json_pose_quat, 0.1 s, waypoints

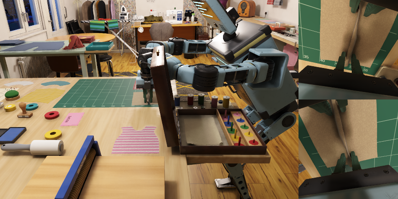R 601 47 13, 0 -1 -100, 100 -10 0, 18. L 613 163 13, 0 -1 -100, -100 10 0, 18. Base. Camera 691 1332 523, -7 -92 -40, -100 9 -3
{"right": {"position": [0.601, 0.047, 0.013], "rotation": [0.004, 0.741, 0.671, -0.005], "gripper": 0.018}, "left": {"position": [0.613, 0.163, 0.013], "rotation": [0.003, 0.672, -0.741, 0.005], "gripper": 0.018}, "base": [0.000, 0.000, 0.000]}

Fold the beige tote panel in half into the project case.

{"right": {"position": [0.602, 0.047, 0.008], "rotation": [0.009, 0.739, 0.674, -0.005]}, "left": {"position": [0.613, 0.164, 0.009], "rotation": [0.007, 0.672, -0.741, 0.001]}, "base": [0.001, -0.001, 0.000]}
